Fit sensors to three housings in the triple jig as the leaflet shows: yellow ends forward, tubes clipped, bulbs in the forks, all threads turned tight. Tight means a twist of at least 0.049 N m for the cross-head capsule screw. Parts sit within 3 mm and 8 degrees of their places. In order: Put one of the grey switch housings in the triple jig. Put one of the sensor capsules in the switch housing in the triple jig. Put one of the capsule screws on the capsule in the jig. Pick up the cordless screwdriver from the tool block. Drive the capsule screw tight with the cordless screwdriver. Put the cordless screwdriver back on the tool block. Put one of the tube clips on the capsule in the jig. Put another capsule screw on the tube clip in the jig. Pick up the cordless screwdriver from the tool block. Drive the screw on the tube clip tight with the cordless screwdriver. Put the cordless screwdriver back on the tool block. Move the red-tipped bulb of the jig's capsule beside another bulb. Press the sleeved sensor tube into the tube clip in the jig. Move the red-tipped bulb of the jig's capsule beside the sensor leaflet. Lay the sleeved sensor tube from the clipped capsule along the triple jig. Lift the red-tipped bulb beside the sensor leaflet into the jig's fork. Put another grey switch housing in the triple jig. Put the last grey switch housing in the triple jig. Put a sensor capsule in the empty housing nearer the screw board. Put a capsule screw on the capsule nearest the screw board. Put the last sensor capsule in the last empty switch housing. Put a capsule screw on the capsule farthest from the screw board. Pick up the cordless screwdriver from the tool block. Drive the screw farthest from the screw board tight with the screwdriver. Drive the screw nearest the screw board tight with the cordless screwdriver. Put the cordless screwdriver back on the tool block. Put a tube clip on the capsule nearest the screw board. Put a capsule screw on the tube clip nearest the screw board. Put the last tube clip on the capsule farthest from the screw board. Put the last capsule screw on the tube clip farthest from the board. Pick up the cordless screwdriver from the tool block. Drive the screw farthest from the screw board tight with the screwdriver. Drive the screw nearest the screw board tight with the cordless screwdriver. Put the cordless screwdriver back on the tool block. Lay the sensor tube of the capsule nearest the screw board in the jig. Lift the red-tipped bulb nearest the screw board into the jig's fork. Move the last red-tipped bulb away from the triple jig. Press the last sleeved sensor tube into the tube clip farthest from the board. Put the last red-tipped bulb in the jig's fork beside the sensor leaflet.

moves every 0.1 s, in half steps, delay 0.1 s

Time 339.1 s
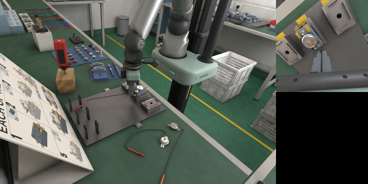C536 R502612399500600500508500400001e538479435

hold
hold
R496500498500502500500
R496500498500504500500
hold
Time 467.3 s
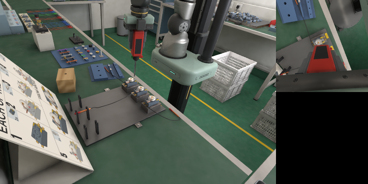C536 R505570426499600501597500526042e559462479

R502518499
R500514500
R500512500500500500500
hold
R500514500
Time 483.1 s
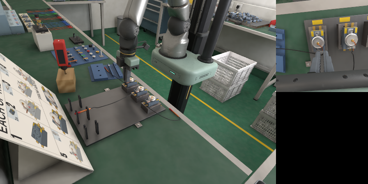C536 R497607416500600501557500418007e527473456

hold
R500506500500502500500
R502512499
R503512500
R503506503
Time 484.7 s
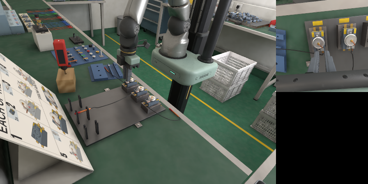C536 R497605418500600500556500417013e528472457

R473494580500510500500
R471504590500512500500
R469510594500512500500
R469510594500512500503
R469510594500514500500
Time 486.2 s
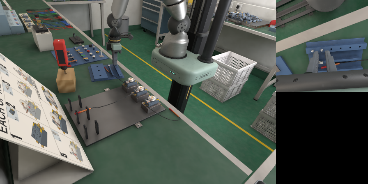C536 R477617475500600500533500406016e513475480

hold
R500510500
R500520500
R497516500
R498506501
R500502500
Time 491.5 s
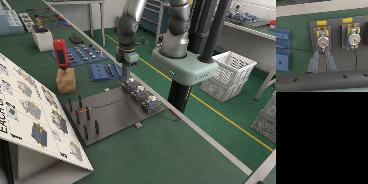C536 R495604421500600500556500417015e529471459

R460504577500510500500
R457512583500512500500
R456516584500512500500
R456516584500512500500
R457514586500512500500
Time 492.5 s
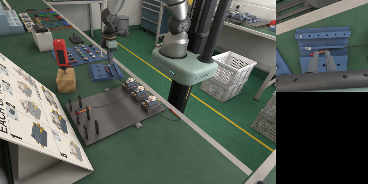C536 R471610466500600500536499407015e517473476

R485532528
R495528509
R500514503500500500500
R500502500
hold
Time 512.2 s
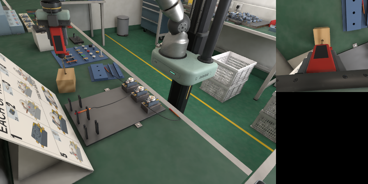C536 R426570423500600500597500525042e498487470

R555452478500508500500
R587488467500512500500
R600502461500512500500
R602504459500512500500
R600504461500512500500
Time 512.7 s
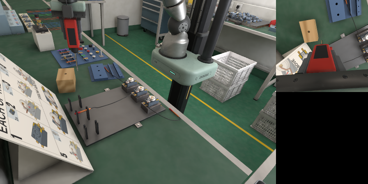C536 R445562415500600500599500517042e511477470

R603504461502512499500
R603504461502514499500
R600504461500514500500
R600504461499512498500
R600504461499512498500
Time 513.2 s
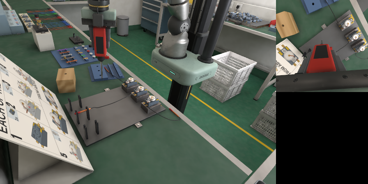C536 R474564405499600500600501504042e527470468

R600504461500512500500
R603504461500512500500
R603504461500512497500
R600504461500514497500
R599504462500514500500
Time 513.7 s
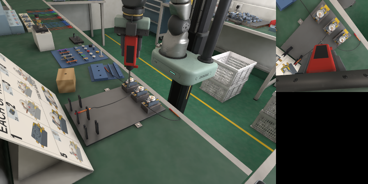C536 R502566394500600500600500492042e538467466

R594506463500512500500
R566516473
R535526486499504498500
R515518496
hold
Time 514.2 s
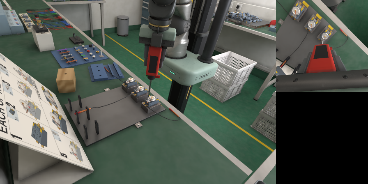C536 R520571387500600500599500484042e542467463

hold
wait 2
R497506500
R496514501
R498516501
R500512500
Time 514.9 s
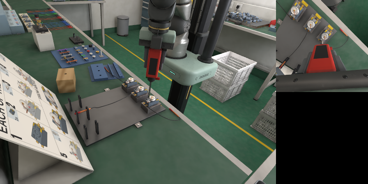C536 R520572387500600500599499484042e541467462

R500512500
hold
R500514500
hold
hold
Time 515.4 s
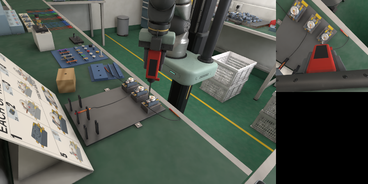C536 R520573387501600500599499484042e540467462

hold
hold
hold
R500514500
hold
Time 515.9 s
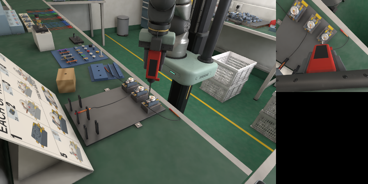C536 R520573387501600500599499484042e540467462

hold
R499514498
hold
hold
hold
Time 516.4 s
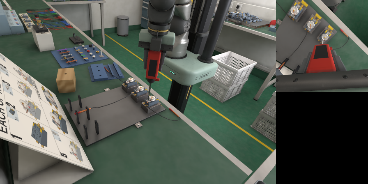C536 R520573387501600500599499484042e540468461

hold
hold
R500512500
hold
hold
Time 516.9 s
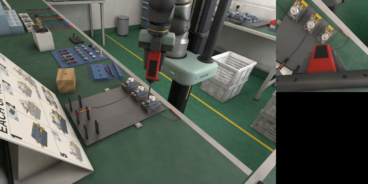C536 R520574387501600500599499484042e540468461

hold
hold
hold
hold
hold
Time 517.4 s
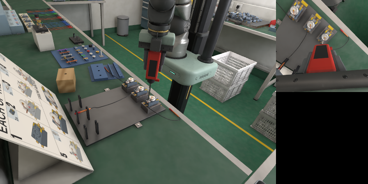C536 R520574387501600500599499484042e540468461

hold
hold
hold
hold
hold
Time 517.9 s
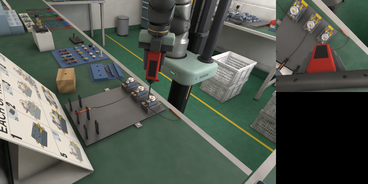C536 R520574387501600500599499484042e540468461

hold
hold
hold
hold
hold
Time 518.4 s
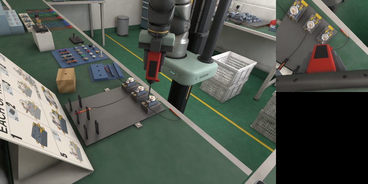C536 R520574387501600500599499484042e540468461

hold
hold
hold
hold
hold
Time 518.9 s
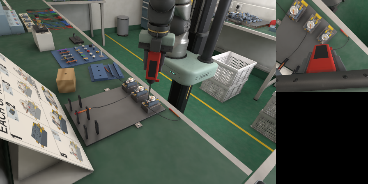C536 R520574387501600500599499484042e540468461

hold
hold
hold
hold
hold
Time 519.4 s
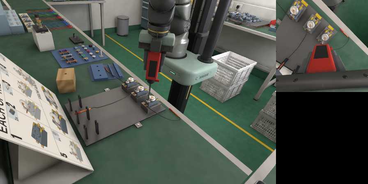C536 R520574387500600500599500485042e540468461

hold
hold
R500502500500494500500
R500498500500482500500
R500496500500474500500
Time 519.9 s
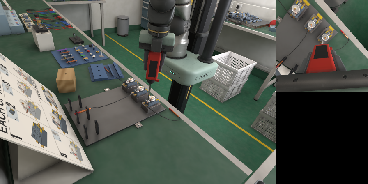C536 R520574387500600500600500492042e540468461

R500494500500470500500
R500494500500466500500
R500492500500466500500
R499492498500476500500
R499490498500486500500
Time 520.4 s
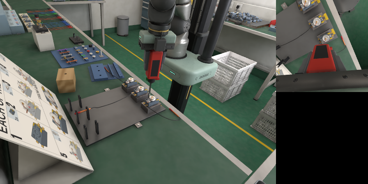C536 R520573387500600500598500521042e539468462

R500484500
R500480503
R492478515
R480480529
R462486555
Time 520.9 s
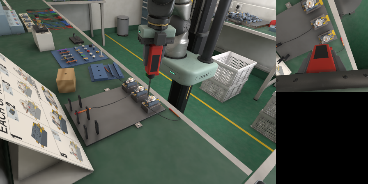C536 R519569389500600500597500525042e541467464

R449492574
R444494583
R444494583
R443494582
R446498576
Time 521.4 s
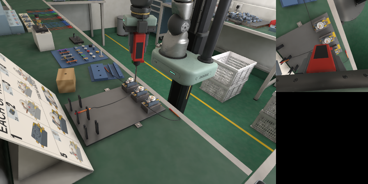C536 R504567410500600500597500525042e548464474

R464510554
R482520528500500503500
R493516511
R500504503500500500500
hold
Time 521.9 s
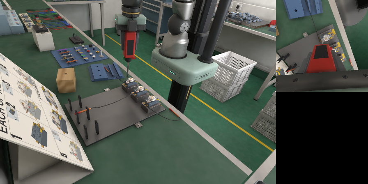C536 R497570420499600500597501525042e550463476

hold
R500508497
R500516497
R500518500
R500514500
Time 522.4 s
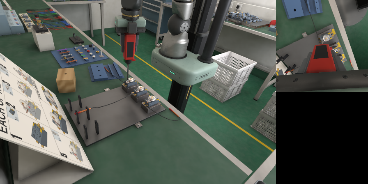C536 R497572420500600500597500525042e548464476

R500510500
R500512500
hold
hold
hold
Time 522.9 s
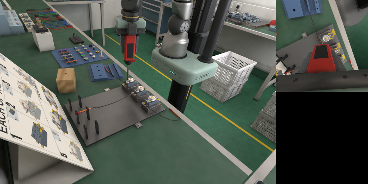C536 R497573420500600500597500525042e547464475

R500512500
hold
R500514500
hold
hold
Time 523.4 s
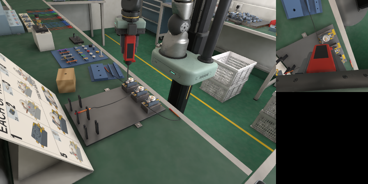C536 R497573420500600500597500525042e547464475

hold
hold
hold
hold
hold
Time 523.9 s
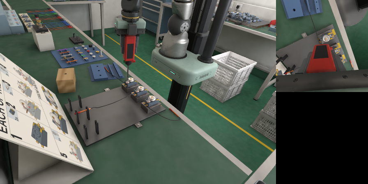C536 R497574420500600500597500525042e547464475

hold
hold
hold
hold
hold
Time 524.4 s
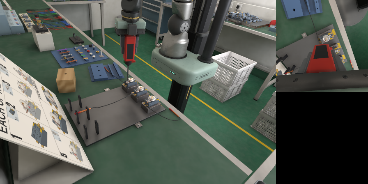C536 R497574420500600500597500525042e547464475

hold
hold
hold
hold
hold
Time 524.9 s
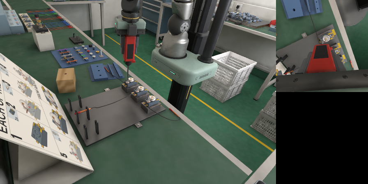C536 R497574420500600500597500525042e547464475

hold
hold
hold
hold
hold
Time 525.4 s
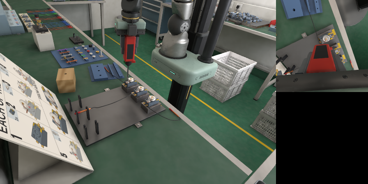C536 R497574420500600500597500525042e547464475

hold
hold
hold
hold
hold
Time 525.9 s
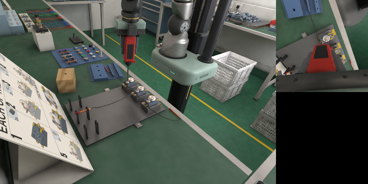C536 R497574420500600500597500526042e547464475

hold
hold
hold
hold
hold
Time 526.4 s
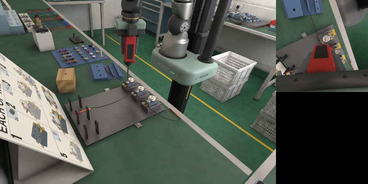C536 R497574420500600500597500526042e547464475

hold
hold
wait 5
R499502498497494500500
R499498498497482500500
R499496498498474501500
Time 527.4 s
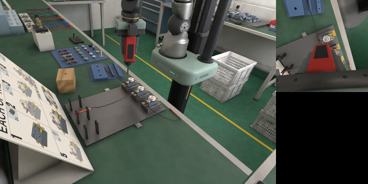C536 R497574420500600500594500533042e547464475

R500494500498470501500
R500494500497466500500
R499494498499466498500
R500492497500476500500
R500490500500486500500
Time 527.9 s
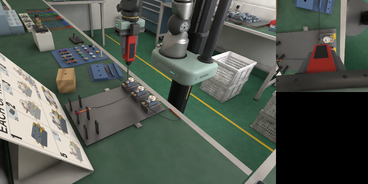C536 R497573420500600500580500559042e547464475

R501484502
R498478501
R488472502500502500500
R473470502500506500500
R440480503500510500500
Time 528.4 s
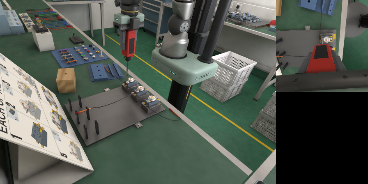C536 R495568420500600500579500562042e549463476

R413490505500514500500
R400496505500516500500e427514493
R400494505500518500500
R400494505498518501500
R400496505501516502500
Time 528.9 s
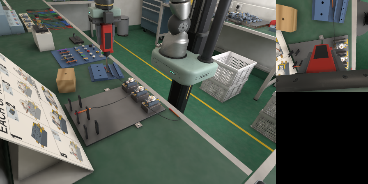C536 R471565421501600500587500550042e534466475

R400496505501516502500
R400494505498516501500
R400494505498516501500
R400494505500518500500
R402496504500518500500
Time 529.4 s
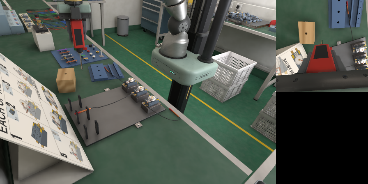C536 R443564422500600500594500535042e515475472

R409498506500516503500
R437510503500510503500
R469520500
R490514501500502500500
hold
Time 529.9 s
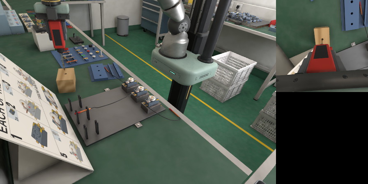C536 R425567423500600500597500526042e501485468

R502500499
hold
hold
hold
R502506499
R502516499
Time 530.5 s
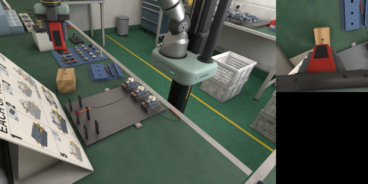C536 R425567423500600500597500525042e500485468

R503522500
R503522500
R500528500
R500538500
R500544500
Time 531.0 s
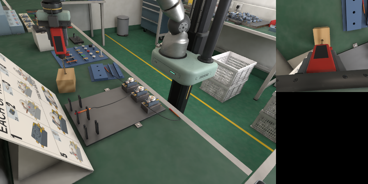C536 R426574423500600500597500525042e499487468

R500546500
R500542500
R500532500
R500516500
R500504500
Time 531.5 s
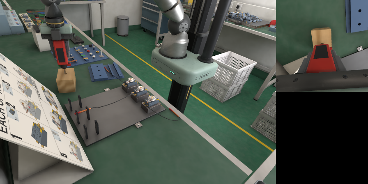C536 R426586423500600500597500525042e496490466

hold
hold
R500500500500500500520
hold
hold
hold
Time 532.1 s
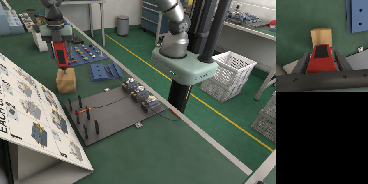C536 R426587423500600500597500525062e495490466

R501488502
R501464502
R500440500
R500426500
R500414500
